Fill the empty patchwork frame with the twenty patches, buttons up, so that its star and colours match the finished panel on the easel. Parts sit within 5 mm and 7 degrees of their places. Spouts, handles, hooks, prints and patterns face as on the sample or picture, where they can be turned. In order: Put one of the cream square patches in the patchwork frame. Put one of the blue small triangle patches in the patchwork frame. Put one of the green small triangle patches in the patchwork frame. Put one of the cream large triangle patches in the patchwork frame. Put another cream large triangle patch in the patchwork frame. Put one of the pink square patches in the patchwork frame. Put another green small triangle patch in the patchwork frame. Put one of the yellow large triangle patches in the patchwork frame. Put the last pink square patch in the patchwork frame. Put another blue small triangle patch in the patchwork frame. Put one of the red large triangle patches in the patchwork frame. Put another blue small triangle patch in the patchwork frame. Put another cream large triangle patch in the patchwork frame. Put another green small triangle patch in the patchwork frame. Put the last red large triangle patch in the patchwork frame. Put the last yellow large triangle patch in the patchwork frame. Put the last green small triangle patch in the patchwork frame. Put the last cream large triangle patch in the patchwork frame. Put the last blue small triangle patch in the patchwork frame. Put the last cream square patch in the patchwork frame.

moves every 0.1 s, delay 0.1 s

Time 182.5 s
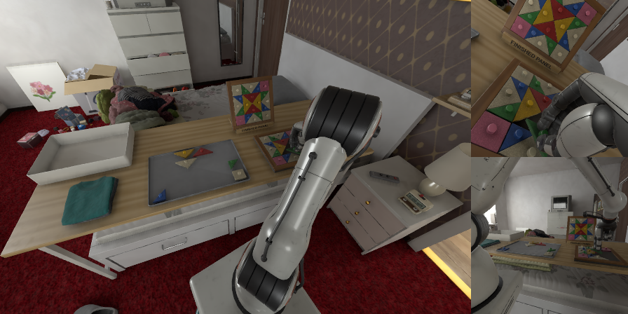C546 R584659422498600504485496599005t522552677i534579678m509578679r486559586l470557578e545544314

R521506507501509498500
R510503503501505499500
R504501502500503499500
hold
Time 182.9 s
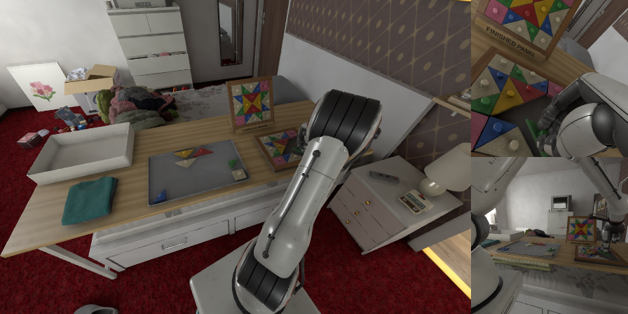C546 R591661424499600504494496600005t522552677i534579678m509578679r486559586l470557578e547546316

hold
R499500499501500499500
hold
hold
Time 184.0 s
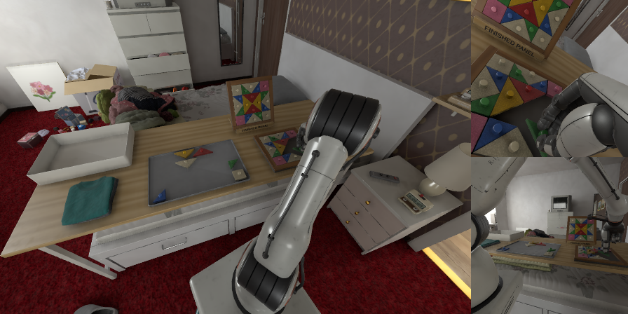C546 R590661424500600505494495600005t522552677i534579678m509578679r486559586l470557578e546546316

R500502499500497499500
R500505499499495498500
R500508499499494498500
R499509500500494499500
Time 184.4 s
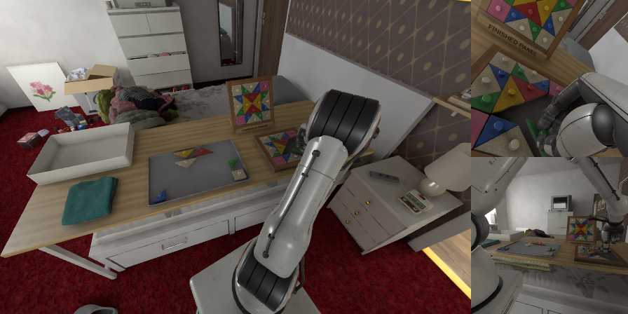C546 R590663424501600504489496599005t522552677i534579678m509578679r486559586l470557578e547547317

R499510499
R499508499500499500500
R499506498
R499505498
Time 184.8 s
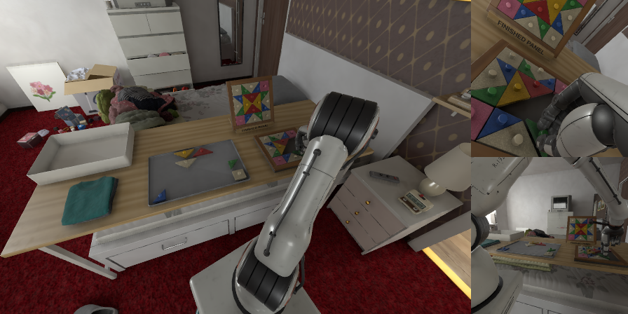C546 R590667424502600504485497599005t522552677i534579678m509578679r486559586l470557578e549549319

R499503498
R498502498t500504499i500499500m499498499
R499502498t500501500m500499500
R499502498t500499500i500501500m500501500
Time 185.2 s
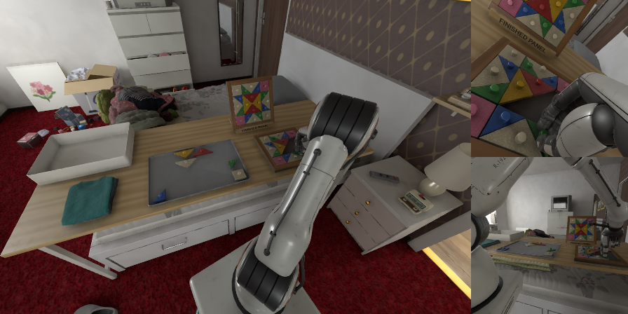C546 R590669424502600504485497599005t522552677i534579678m509578679r486559586l470557578e549549319

Rt500498500
R499502499t500497500i500502500m500502500
Rt500496500i500503500m500502500
R499500499t500493500i500505499m500507499r500500501l500500501
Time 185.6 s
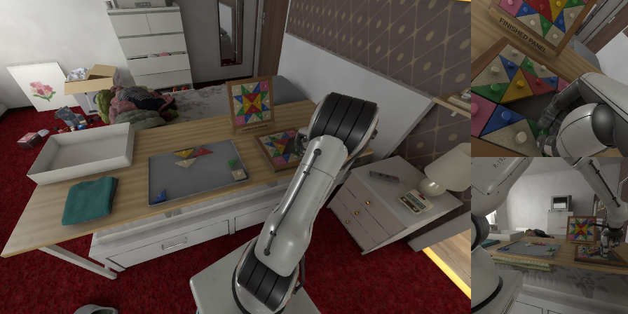C546 R590669424502600504485497599008t522551677i534581678m509580679r486559586l470557578e549549319

R499499499i500504500m500507499r500500503l500499503
R499498499t499494500i500502500m500504499l501498504
Rr499500503l501498504
R499498499t499499500m500499500r499500503l500500502
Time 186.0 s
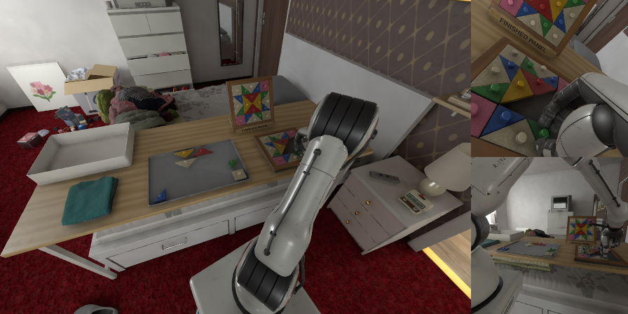C546 R590669424502600503485497599020t522545677i534585678m509586678r486559589l470556581e549549319

Rt500502500l500500502
Rt500503500r500499502l500500502
R500499499r500499502
hold
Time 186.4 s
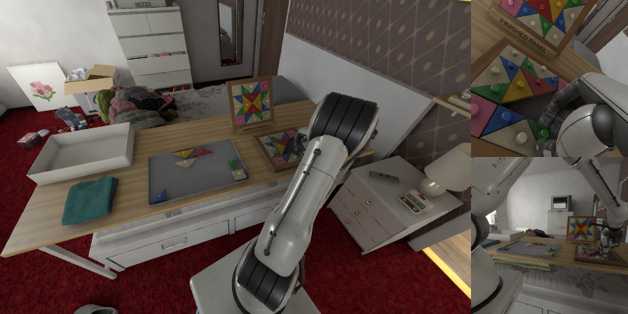C546 R590669423502600504485497599017t522547676i534585678m509586678r486558592l469555584e549549319

Rr500499502
hold
R499497499t500498500i500503500m500502500
R499494499
R498489500t500498500
R496482500
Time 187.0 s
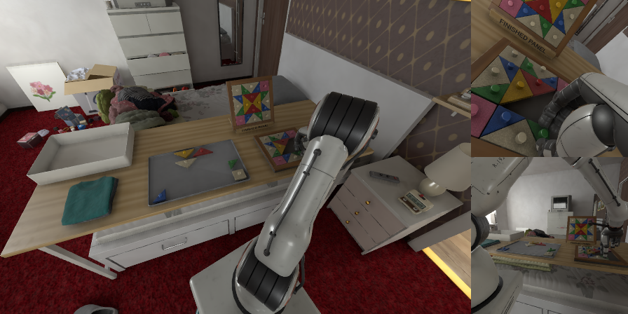C546 R590667423502600504485497599020t521546676i534588678m509587678r486557594l469555584e548548318

R490479500500499499500
R481480500500498499500
R470486500500497500500
R461492501500496501500
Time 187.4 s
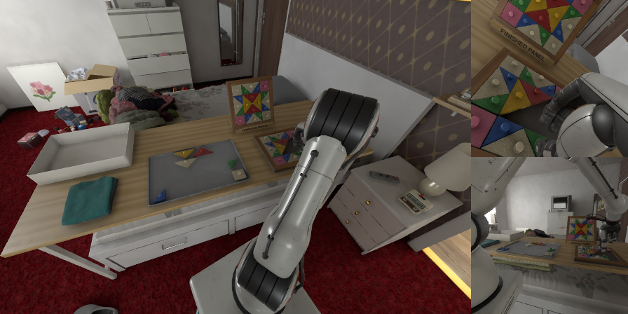C546 R584659424503600504483496598021t521545676i534588678m509588678r486557594l469555584e543544314

R454497501500495501500
R449499501499494501500
R448499502500494501500
R448499502500495500500
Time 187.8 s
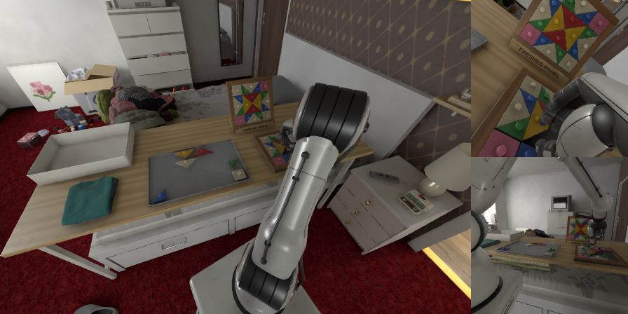C546 R564658425501600504475497597021t521545676i534588678m509588678r486557594l469555584e536541313

R447499501500495501500
R448499501500494501500
R448499502500494501500
R449499502500495501500
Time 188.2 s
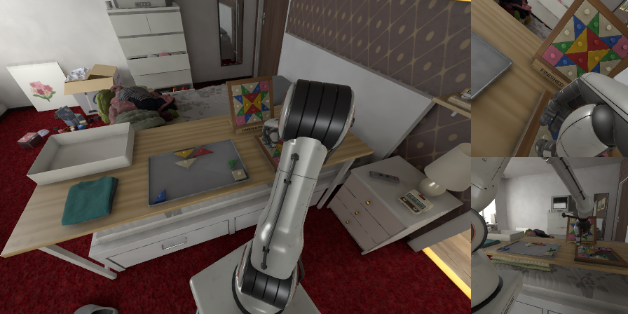C546 R541658427501600504467497594021t521545676i534588678m509588678r486557594l469555584e528539312

R448499501500495501500
R448499501500495501500
R449499502500494501500
R449499502501494501500
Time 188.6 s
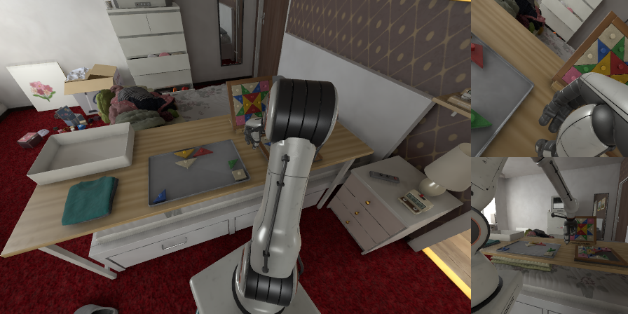C546 R518658428501600503460497592021t521545676i534588678m509588678r486557594l469555584e522538312

R448499502501495502500
R448499501500495502500
R449499502500495501500
R449499502500494501500
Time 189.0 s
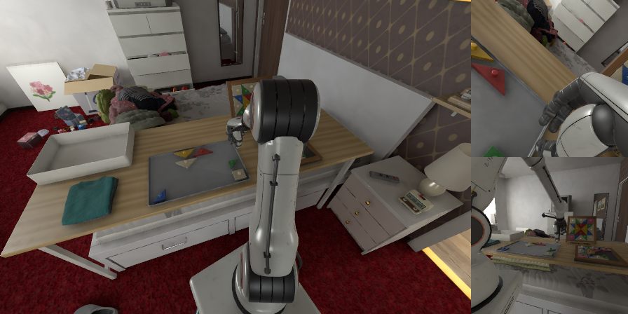C546 R496658429500600503453497588021t521545676i534588678m509588678r486557594l469555584e516539314

R449500502501494501500
R449502502501495501500
R451505501500495501500
R453508501500495502500
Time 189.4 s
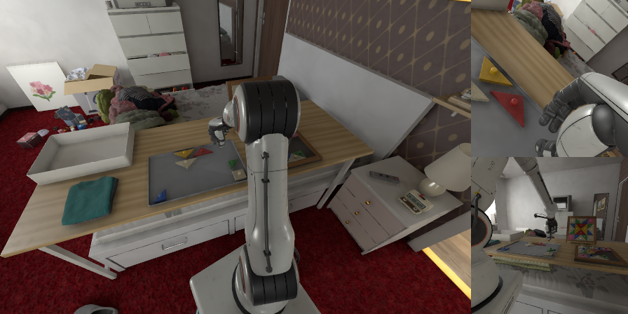C546 R473659431499600503446497584021t521545676i534588678m509588678r486557594l469555584e509542318

R460508501501495502500
R469507501501496501500
R480505501501497501500
R490503500
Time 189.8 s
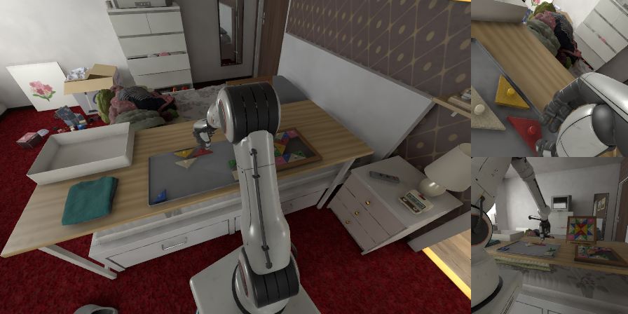C546 R457663432499600503440497580021t521545676i534588678m509588678r486557594l469555584e504545322

R497501500
hold
hold
hold
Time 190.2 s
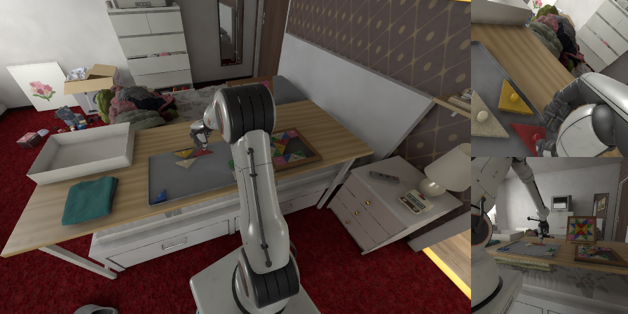C546 R455664432498600504439496579021t521545676i534588678m509588678r486557594l469555584e504545322

hold
hold
R501499499
R502499499
hold
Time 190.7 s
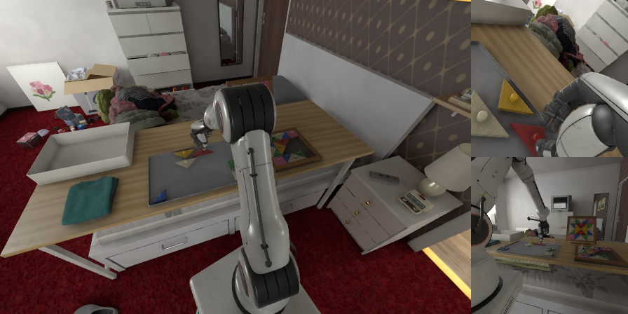C546 R455664432498600504439496579021t521545676i534588678m509588678r486557594l469555584e504545322

hold
hold
R499504499
R499509498t500502500i500498500m500498500
R499513498t500504499r500500499l501500499
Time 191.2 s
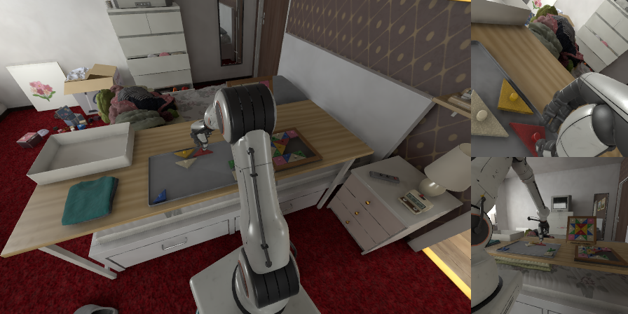C546 R455665432498600504439496579021t521545676i534588678m509588678r486557594l469555584e504546323

R500512499t500502500r501500500l501500500
R500510499t500503500i499499500r500500499
R501506499t500499501i500499500r500500501
hold
